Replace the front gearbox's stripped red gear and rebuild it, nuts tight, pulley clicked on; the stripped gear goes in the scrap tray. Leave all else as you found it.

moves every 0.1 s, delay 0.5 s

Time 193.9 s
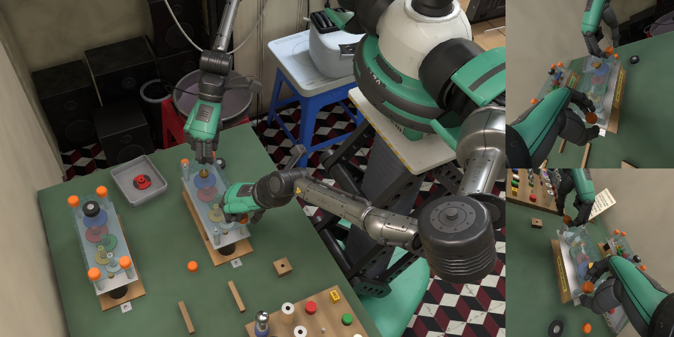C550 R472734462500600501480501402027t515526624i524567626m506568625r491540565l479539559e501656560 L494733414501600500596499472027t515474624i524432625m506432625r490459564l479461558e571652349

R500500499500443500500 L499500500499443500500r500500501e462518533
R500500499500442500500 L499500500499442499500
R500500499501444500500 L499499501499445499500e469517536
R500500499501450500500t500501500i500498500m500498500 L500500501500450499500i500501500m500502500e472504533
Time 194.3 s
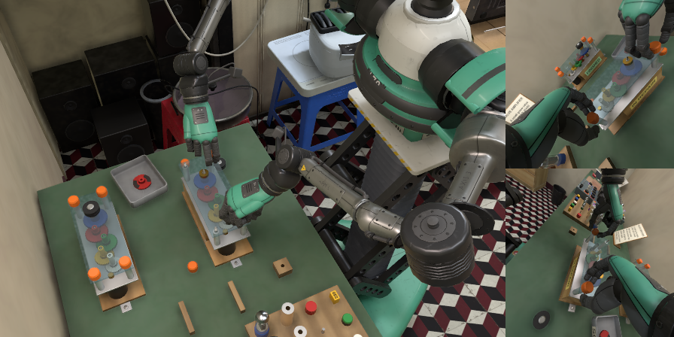C550 R472734462500600501538501408027t515526624i524568626m506568625r491540566l479539559e496659553 L494733414500600500595500530027t515474624i524432625m506432625r491460565l479461559e564658353

R500500499501467500500t500504500i500494500m500495500 L501500501499467499500t500496500i500505500m500505500e480494523
hold
R500500501501497501500t500504500i500495500m500495500 Li500505500m500505500
Rt500504500 L500499500500500500500t500499500i499501500m500501500
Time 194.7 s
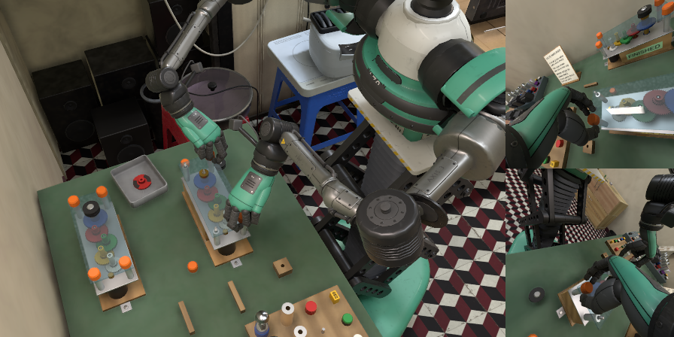C550 R472733461500600499593500463027t515526624i524568626m506568625r491540566l479539559e489662535 L493733414500600500544500590027t515474624i524432625m506432625r491460566l479461559e550666367

Rt501509497i499495498m500496498 Lt501489497i499505498m500504498r499500499l500500499
Rt502521493i498489496m500491496r500500498l501501498 Lt502476492i498511496m499510495r500500497l500500497
R500500500500502500500t503525491i498487495m499490495r500500497 L500500500500502500500t503469487i498514494m499513493r500500497l501500497
R501499501500519500500t503522492i498488496l501500497 L500500500500519500500i498513495r500500497
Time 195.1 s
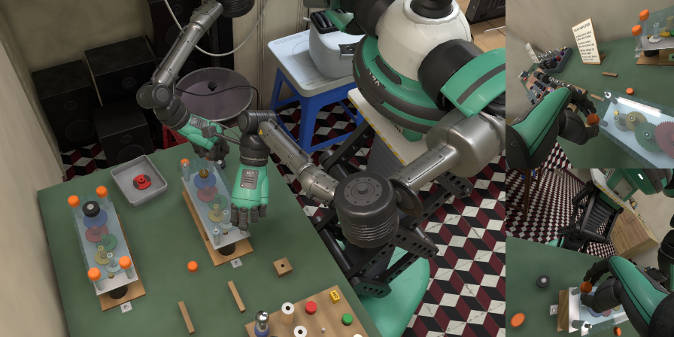C550 R472733461501600500600499492019t515529624i524563626m506563625r491540566l479539559e487663527 L493733414500600500517500599020t515472624i524437625m506437625r491460566l479461559e545665373

R501499501500540500500t503522492i498487496m499490496r500500497l500500498 L501499500500540500500i498515495m500513494r500500497l501499498
R501499501500553500500t503521492m500491496r500500497l500500498e513497547 L501499499501553500500t505472488m500513495l501499498e524478468
R501499501499557500500t503520493i498488496m500492497l500500498 L501500499501558500500t504473489i497514495m500512495r500500497l500500498
R502499501499557500500t504518494i498489496m500493497r500500497l500501498 L501500500501558500500t504476491i497512496m499511496l500500498e535479466
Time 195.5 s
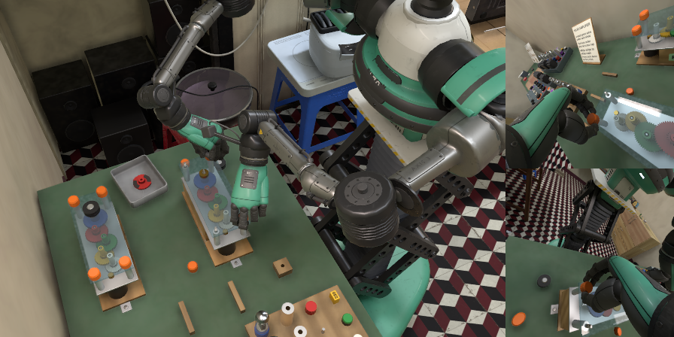C550 R472734461500600500600500491015t514531624i524562625m506561625r491540564l479540558e487663527 L493733414500600500517500598015t514469623i524439625m506439624r490460563l479461557e545665373

R502499501499555500500t504516495i498491497l500501498 L501500500500557500500t503479493i498510497m499509497r500499497l500500498
R502499501499551499500t504515496i499492498m500494498r499501497l500501498e519488534 L501500500500554500500t502482494i499509497m499507497l500499498e533482476
R502499502499547500500t504514496m500495498l500501498 L502500500501551500500t501484495i499509497m500506497
R503499501499542500500t503513496l500501498 L502501500501546500500t500486496i499508498m500505498r499499499l500499499e519480489
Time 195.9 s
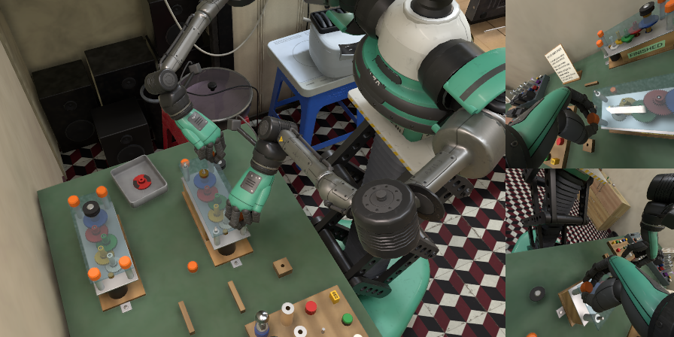C550 R472734461500600501573501432014t514531624i524561625m506560624r491540561l479540555e492662543 L493733414501600500574500567014t515469624i524439625m507440624r490460560l479460554e554658361

R503500501499539500500t503510497i498493498m500495498r500501499 L502501500501542500500t500487496i499509497r499499499l500499499
R503499500499533499500t503509498r500502499e507504508 L502501500501535499500t500486496i498510497m500507498
R503499500500528500500 L502501501501528499500m500507497r500499499
R503499500500524500500 L502501500501524499500t501484495m500508497
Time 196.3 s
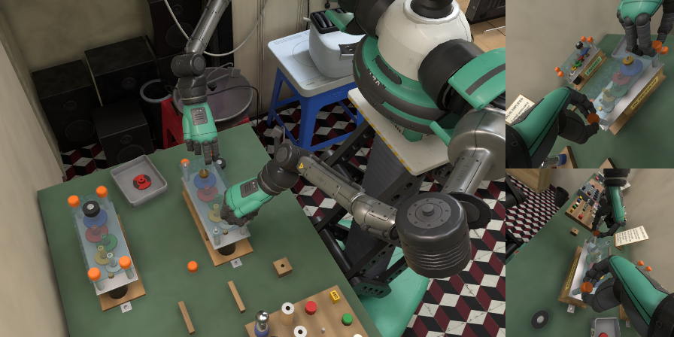C550 R472734461500600501509501400015t514531624i524562626m506561625r490540557l479541552e499658558 L493733414501600499600499496015t516469624i524438625m506439625r491459557l479459552e567650351

R503499500500524500500r500501499 L502501500501523500500e496496503
R503499500500526500500 L502500500500524500500e506522493
R503499500500527500500t503508497m500496498 L502500500500525500500e509539490
R503499500500529500500t503508498 L502500500501527499500
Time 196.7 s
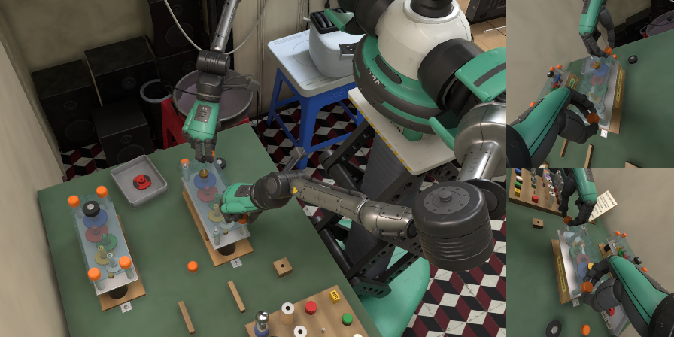C550 R472734461500600500462500408016t514531624i523562626m506561625r490542556l478542551e502658562 L493732414500600499585499448016t515469624i523438625m506439625r490458556l478458551e567641352

R503499499500539500500 L502500500501535499500e498537501
R502499500500549500500t503511497i499491497m500494498 L502500500501545500500t501486495m500507497
R502500499500555500500t503512496i499490496m500493497 L501500500501553500500
R502500499501557500500e478517451 L501500500501556500500e463514528
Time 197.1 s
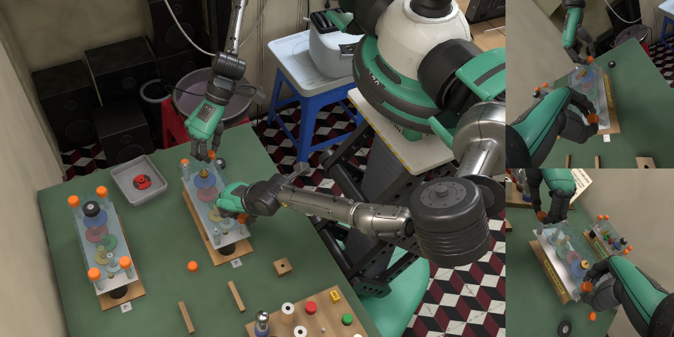C550 R472734462500600500432500427016t514531624i523563626m506562625r490543556l478542551e502660561 L493732414500600499563499422015t515469624i523438625m506439625r490458556l478458551e568647351

R501499499501558500500i499491497m500494498e480514446 L501500501500557500500
R501499499501554500500t502510497i499493498m500495498 L501500501500554500500t502488497i499507498m500506498
R501499499501535500500t501504499i499498499m500499499 L501499500500534500500t501496499i500502499m500502499
Rt500501500i500501500m500501500 Lt499500500i500499500m500499500
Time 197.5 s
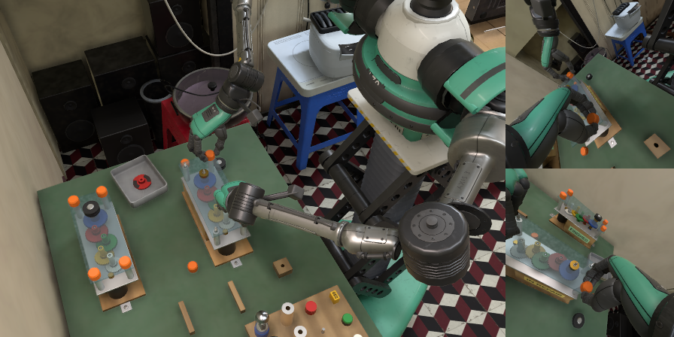C550 R472734461500600499402500482015t515531624i524562626m506561625r490543556l478542551e496667551 L493733413500600500509500400015t514469624i523438625m506439625r490458556l478458551e563660354

Rt500499500i500502500m500502500 Lt499500500i500498500m500498500
R501499499500496500500t500499500i500502500m500502500 L501500500499496500500t500501500i500498500m500498500
R500499500500480500500t500498500i500502500m500502500 L501500500499480499500t500502500i500497500m500497500
R501499500500462500500t500497500i500503500m500503500e505484531 L501500500500463500500t500503499i500497500m500496500e525496474
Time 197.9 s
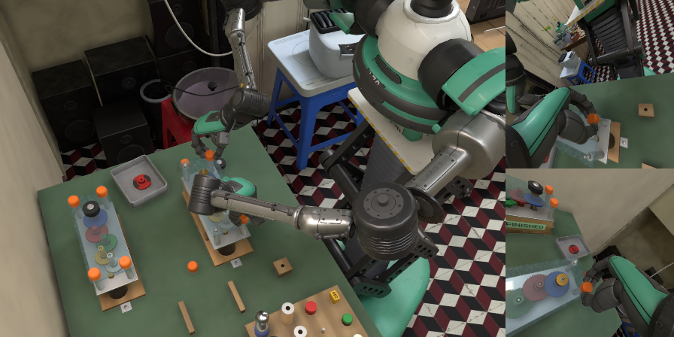C550 R472734461500600500413500549016t515530624i524562625m506561625r490543556l478542551e491672533 L493733414500600501443500418016t515470624i523438625m506440625r490458556l478458551e549662367

R501499501500450501500t500498500m500503500 L501500499500450500500m500498500
R502499501500445501500i500502500m500503500r500499502l500499501 L502499499500445500500t501500500i500498500m500498500r500500501l500500501e538488468
R502499501500447500500 L502499499500446500500m500498500r500501502
R501499501500451500500t501499500r500497503l501497503 L501500500499450501500l500501501e525475482
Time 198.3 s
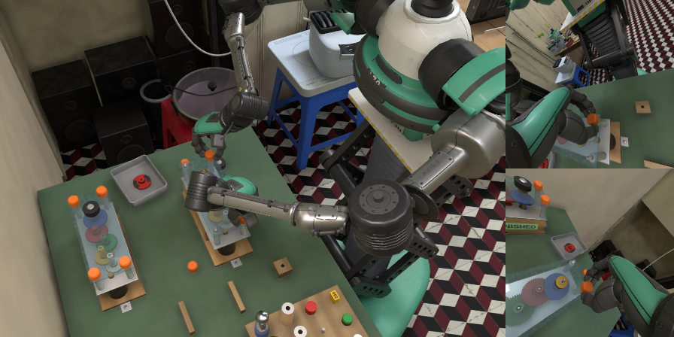C550 R472734461500600500409500541020t514529624i524565625m506564625r490543556l478542551e491672535 L493733414500600499451500413021t514472624i523435625m506436625r490458556l478458551e551662365

R500500501499457500500r500499505l501499505 L500500500500457501500r500500502l500500501
R499499500499466500500 L500500500500466501500t500501500r500500502l500500501e507471496
R500500500499473500500r500500503l500500503 L500500500500473500500l500500502e500470501
R500500500499476500500r500500502l500500502e503489506 L500500500500475500500r500501502e494467508
